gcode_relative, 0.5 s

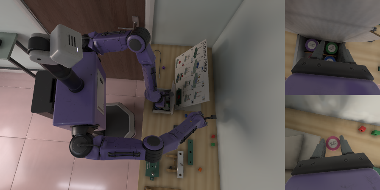R 731 -114 76, 54 14 -83, 26 -97 0, 46. L 505 4 83, 54 -8 -84, -16 -99 0, 50. Base. Camera 315 -288 1177, 2 32 -95, 100 -7 0

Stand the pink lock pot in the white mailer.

T1 G91 G1 X-111.8 Y-22.4 Z19.2 A0.0 B0.1 C-5.1 S44.4
T2 G91 G1 X-14.9 Y51.4 Z43.4 A-2.3 B-4.8 C-16.5 S46.5
